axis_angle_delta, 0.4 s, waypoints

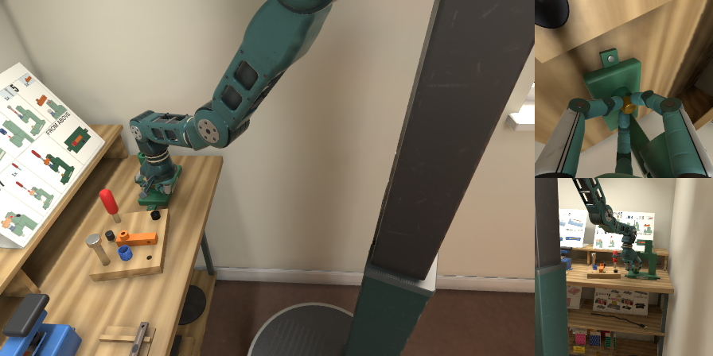R 582 -79 875, 51 -18 -84, 79 -28 54, 18, tips 0 -10 148, 17 10 151, -19 11 152. Base. Camera -69 479 1543, 33 -69 -65, -91 -41 -4

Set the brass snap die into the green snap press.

position: 0.0 0.0 0.0; rotation: 0.44 0.89 0.13 0.2; gripper: 2.1; thumb: 0.0 -0.2 0.0; index: 0.1 0.1 0.0; middle: -0.1 0.0 0.0
base: 0.0 0.0 0.0
